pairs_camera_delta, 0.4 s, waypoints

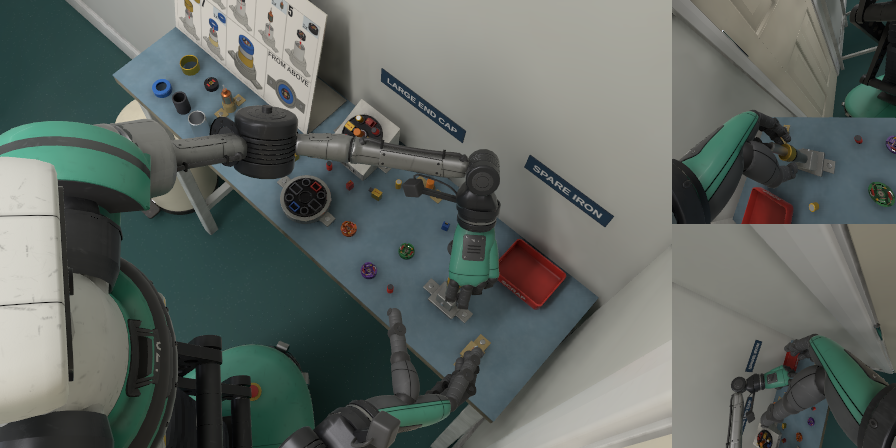R 120 139 799, 25 -77 58, 85 46 25, 96, tips 15 -12 123, 21 106 124, 4 106 125, -13 107 122, -28 104 102. L 202 97 1113, 4 41 91, 9 -91 41, 33, tips 15 -23 124, 24 -71 126, 6 -71 125, -10 -40 66, -21 -39 60. Base. Camera 1166, -3 -41 -91

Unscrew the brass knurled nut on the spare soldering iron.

R: position x=+0 y=+0 z=+0 rotation rx=+0.0 ry=+0.0 rz=-0.1 | L: position x=-1 y=+0 z=-1 rotation rx=+1.2 ry=+11.1 rz=+25.6 grip=+1 thumb thumb_x=-1 thumb_y=+0 thumb_z=+0 index index_x=+0 index_y=+0 index_z=+0 middle middle_x=+0 middle_y=-1 middle_z=+0 ring ring_x=+0 ring_y=+0 ring_z=+0 little little_x=+0 little_y=+0 little_z=+0 | base forward=+0 left=+0 turn_left=+0.0
